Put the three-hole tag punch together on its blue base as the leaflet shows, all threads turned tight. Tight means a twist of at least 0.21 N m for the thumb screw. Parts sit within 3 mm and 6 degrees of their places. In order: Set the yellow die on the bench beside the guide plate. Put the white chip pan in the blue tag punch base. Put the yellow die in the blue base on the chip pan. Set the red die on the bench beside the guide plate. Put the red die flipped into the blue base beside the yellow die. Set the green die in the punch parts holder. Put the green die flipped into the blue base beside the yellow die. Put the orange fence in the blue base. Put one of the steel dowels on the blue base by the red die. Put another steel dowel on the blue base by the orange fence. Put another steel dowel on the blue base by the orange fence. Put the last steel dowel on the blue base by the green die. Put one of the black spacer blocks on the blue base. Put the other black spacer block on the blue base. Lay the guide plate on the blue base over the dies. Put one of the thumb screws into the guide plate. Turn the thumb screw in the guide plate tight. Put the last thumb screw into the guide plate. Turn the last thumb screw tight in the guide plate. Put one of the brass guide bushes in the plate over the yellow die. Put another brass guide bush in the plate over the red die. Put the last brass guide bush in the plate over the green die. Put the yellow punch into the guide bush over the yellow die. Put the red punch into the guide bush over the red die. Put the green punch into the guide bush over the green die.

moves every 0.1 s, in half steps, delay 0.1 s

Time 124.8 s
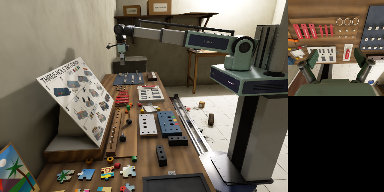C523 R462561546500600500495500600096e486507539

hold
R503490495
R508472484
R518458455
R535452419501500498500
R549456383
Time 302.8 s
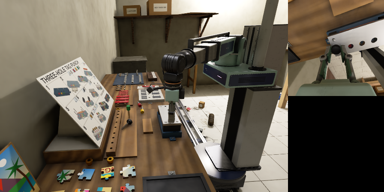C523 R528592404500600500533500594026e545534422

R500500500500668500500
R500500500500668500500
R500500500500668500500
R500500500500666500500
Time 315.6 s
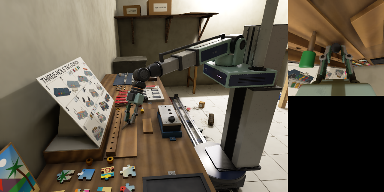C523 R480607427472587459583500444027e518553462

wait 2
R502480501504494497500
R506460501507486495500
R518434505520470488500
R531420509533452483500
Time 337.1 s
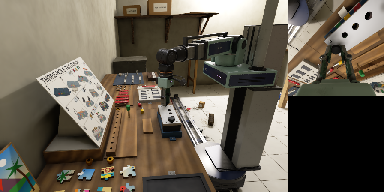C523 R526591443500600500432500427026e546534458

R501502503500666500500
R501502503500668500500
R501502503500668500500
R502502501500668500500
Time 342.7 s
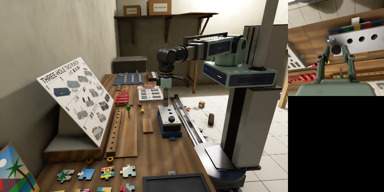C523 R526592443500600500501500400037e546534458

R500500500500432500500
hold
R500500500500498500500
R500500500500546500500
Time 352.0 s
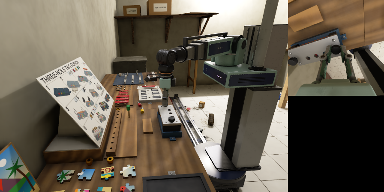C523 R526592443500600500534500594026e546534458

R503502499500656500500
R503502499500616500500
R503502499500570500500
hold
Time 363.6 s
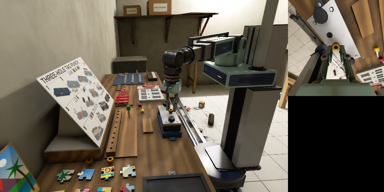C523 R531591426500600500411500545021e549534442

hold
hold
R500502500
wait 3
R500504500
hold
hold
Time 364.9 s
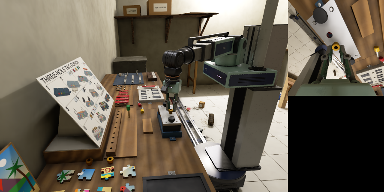C523 R531591426500600500411500545021e550534443

R500496500501500498500
hold
hold
hold
R500500500502502501500
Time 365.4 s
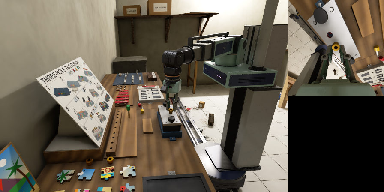C523 R531591426501600501411500545021e549534442

R500500500504504500500
hold
R500502500
R500504500
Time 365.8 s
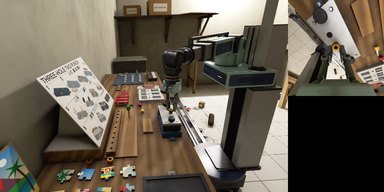C523 R531591426501600503412499547021e549534441

R500508500
hold
hold
hold
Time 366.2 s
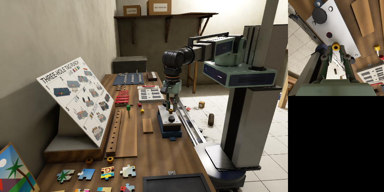C523 R531591426501600503412499547021e549534441

R500502500
R500500500
R500498500502500501500
R500498500501498503500
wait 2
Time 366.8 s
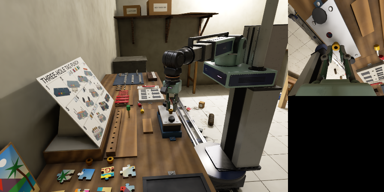C523 R531591426500600503412499547021e549534441

R500502500
R501506498
hold
hold
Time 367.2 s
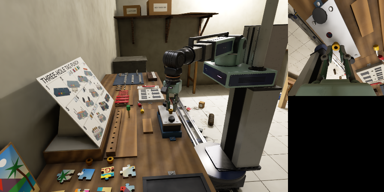C523 R531591426499600503411498546021e550534441

R500502500
R500500500
R500498500503498499500
R500498500503496499500
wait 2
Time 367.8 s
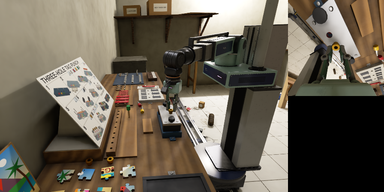C523 R531591426499600504411498545021e550534441

R500502500
R500506500
hold
hold
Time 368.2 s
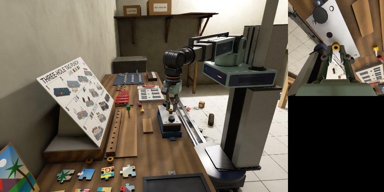C523 R531592426500600504411498545021e550534441

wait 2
R500506500
R500512500
R500514500
R500510500500500500510
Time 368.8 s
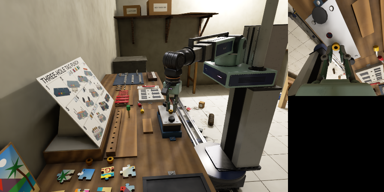C523 R531593426500600504411498545021e550535441

hold
R500502500
hold
hold
hold
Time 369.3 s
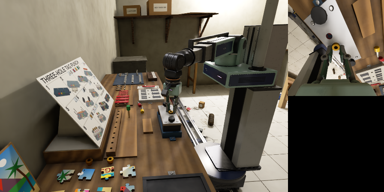C523 R531594426500600504411498545021e549536441

hold
hold
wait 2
R497480496
R489460490500500500504
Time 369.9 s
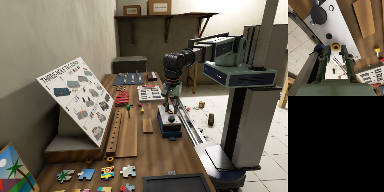C523 R531594426500600504411498545031e550536441

R464442466500498500500
R434438437
R403446408500494500500
R387460392498492499500
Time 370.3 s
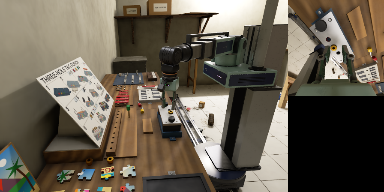C523 R525586420499600504410498544035e545530437

R378472383498492499500
R374482382498490499500
R372492381497490501500
R372498381496490500500
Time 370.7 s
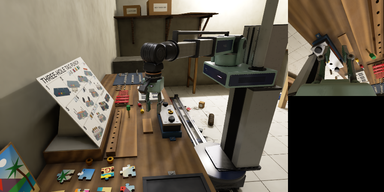C523 R506581402500600503408499540035e527525419

R372508381496490500500
R374518382496490500500
R376534383497490501500
R380550387497490501500
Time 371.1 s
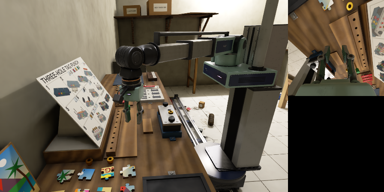C523 R487582383500600501406500534035e507526401

R394574401497492501500
R412594417497494501500
R441598445
R466584469
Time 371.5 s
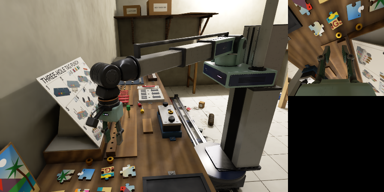C523 R470594367500600501405500530035e490534385

R487556486
hold
hold
hold
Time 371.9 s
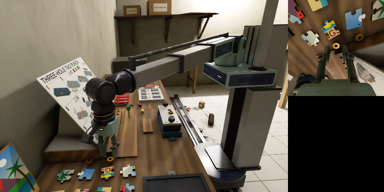C523 R468603365500600500405500530035e486544382

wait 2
R500506500
R499514502
R499522502
R500528500
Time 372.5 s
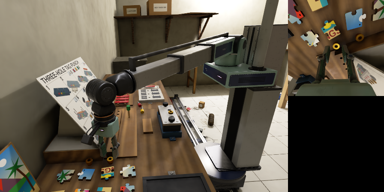C523 R468604365500600500405500530035e486545382

R500526500
R500522500
hold
hold
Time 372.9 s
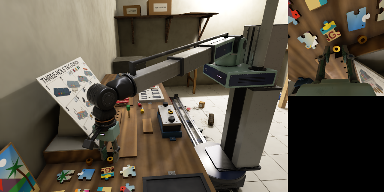C523 R468607365500600500405500530034e486548382

R497504501
R497504501501500498481
hold
hold
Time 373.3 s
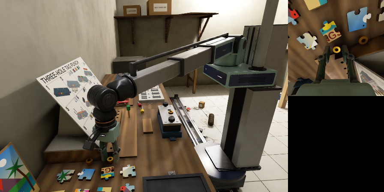C523 R468608365500600500405500530034e486549382

R497502501
hold
hold
R500500500500500500492
hold
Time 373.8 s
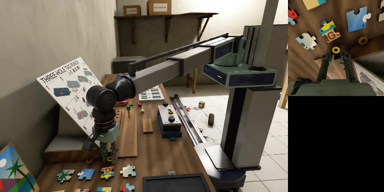C523 R467609365500600500405500530021e485549382

hold
R500478500
R500452500
R505418503
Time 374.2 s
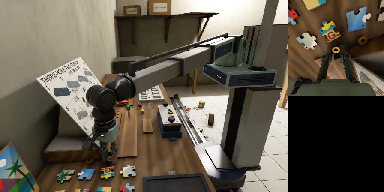C523 R467607365500600500405500530021e485549382

R515394510
R541384530
R569384553
R598402577
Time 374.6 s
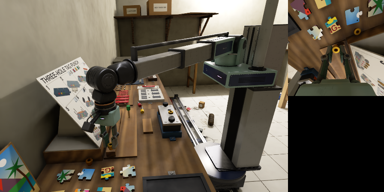C523 R471592367500600500405500530021e488536383

R618422594
R630450602
R636468608
R639484610
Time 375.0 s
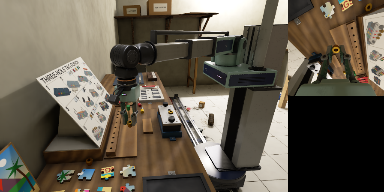C523 R489579381500600500405500530021e504524396

R639494610
R639506610
R638518609
R632534606
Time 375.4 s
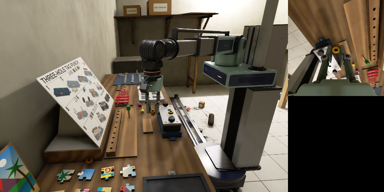C523 R510579399500600500405500530021e525523414

R623546597
R593554572
R559556546
R527542523
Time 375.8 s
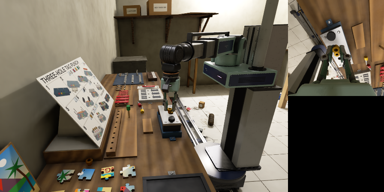C523 R528586413500600500405500530021e545528430

R510524507
R504510502
hold
hold
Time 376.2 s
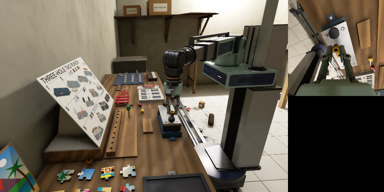C523 R531590415500600500405500530021e548533433

hold
R499504502
R499506502499500497500
R499508502
R499508502
R500508500
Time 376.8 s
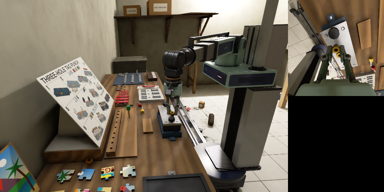C523 R531591415501600500405501530021e547533433

R500508500
R500506500
hold
hold
R500502500
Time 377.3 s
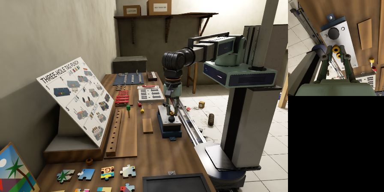C523 R531592415501600500405501530021e547534433

R500500500
R500498500503500499500
R500498500504500500500
hold
R500500500
R500504500
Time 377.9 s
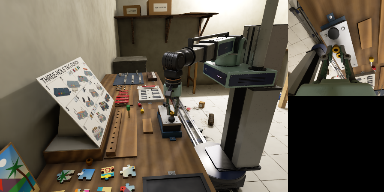C523 R531591415501600502405501530021e547534432

R500506500
hold
hold
hold
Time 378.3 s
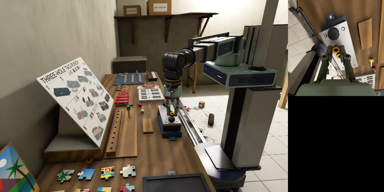C523 R531592415501600502405501530021e547534432

hold
R500506500
R500512500
R500514500
R500510500500500500510
R500506500
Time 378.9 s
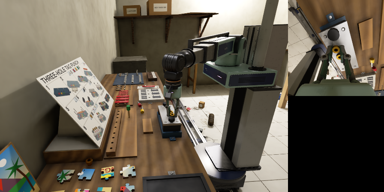C523 R531593415501600502405501530021e547536432

hold
hold
hold
hold
R500468500
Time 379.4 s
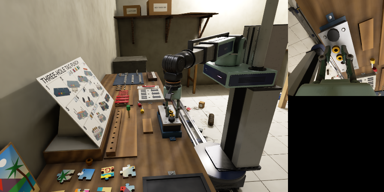C523 R531594415501600502405501530031e547536432

R500436500
R500408500
R500398500
R500396500
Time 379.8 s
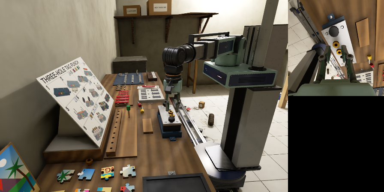C523 R531585415501600502405501530031e547530432

R500400500
R500426500
R500458500
hold
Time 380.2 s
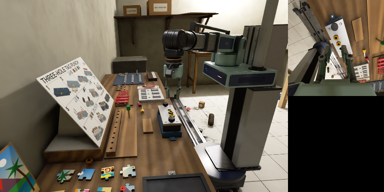C523 R530570415501600502405501530031e547517432

hold
hold
hold
B500505500
B500517500
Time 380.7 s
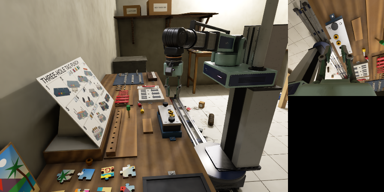C523 R530569415501600502405501530031e547515432

B500533500
B500545500
B500549500
B500544499
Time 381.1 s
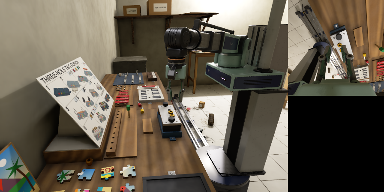C523 R531569401501600502405501530031e548515420

B500530499
R501498503 B500513500
hold
hold
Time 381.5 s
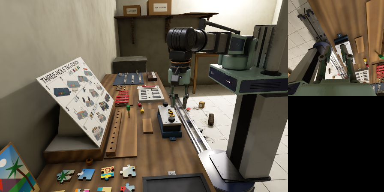C523 R532569390501600502405501530031e548515407

hold
hold
hold
R488486494
R472472488500504500504
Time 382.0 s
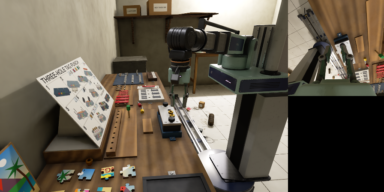C523 R532569391501600502405501530031e548515407

R446466474500522500500
R423472463500544500500
R409482453499564502500
R404490451497578501500
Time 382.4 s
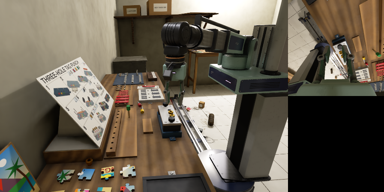C523 R525565388502600502408501538035e542512404

R406498452496586503500
R407502453495592504500
R411506454497594505500
R412510457496594507500
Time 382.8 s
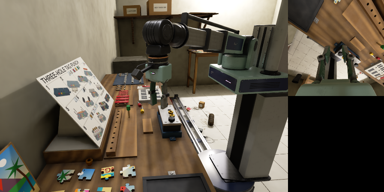C523 R510564380501600500433501574035e528510397

R413512460497596510500
R415516461496596512500
R416518462498596513500
R418520463500596513500
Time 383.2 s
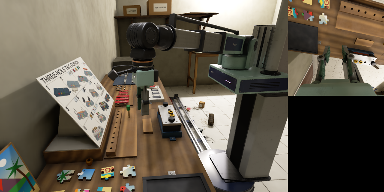C523 R497566373496600499478500598035e517512390

R419522465502596514500
R419524465504596518500
R420528468507596517500
R419532470509594518500
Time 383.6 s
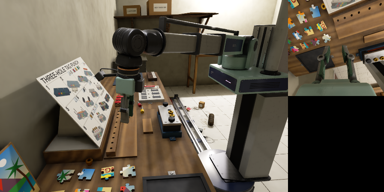C523 R484569367489599504530500595035e508515382

R420536472511594517500
R419540474514594516500
R419548479517592515500
R420556481520590513500
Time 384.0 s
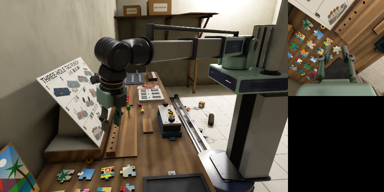C523 R471574363485598516573500568035e498520370

R421564487521588511500
R423576492522582509500
R428594499520566506500
R434606507514548503500
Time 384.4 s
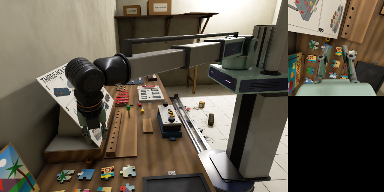C523 R459584360491594533596500527035e482530358

R451600508508530502500
R468582510
R483552507502506501500
R493528505
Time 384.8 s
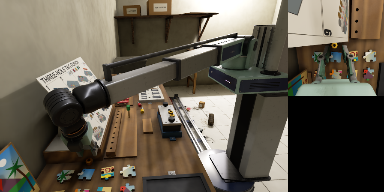C523 R450599361498592540600500505035e470545354

hold
hold
hold
hold
hold
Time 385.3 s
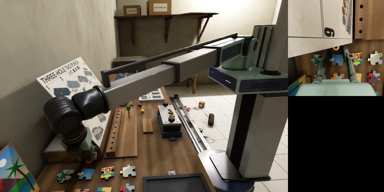C523 R449603362498591541600500505035e469549355

hold
R499498502
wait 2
R500506500
R500514500
R501522498
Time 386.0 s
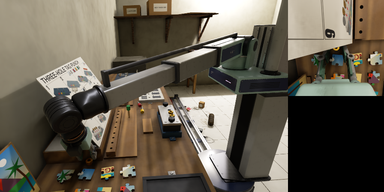C523 R449603362498591541600500505035e469549355

R501526498
R500526500
R500522500
hold
